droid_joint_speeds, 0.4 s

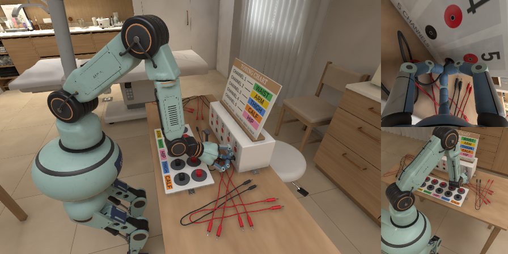R joints 27 42 127 149 56 -113, 513 -174 41, 85 1 -53, 27 -87 42, 6, tips 0 -11 133, 8 5 131, -11 5 133. Torso joints 272. Base. Camera 232 -704 612, 18 80 -57, 97 -24 -2

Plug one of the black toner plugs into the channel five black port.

[0.03, -0.02, 0.06, -0.02, 0.04, -0.02, 0.95, 0.000, -0.036, 0.016, 0.039, 0.023, 0.020, -0.041, 0.023, 0.022, 0.000, 0.002, 0.000, 0.002]
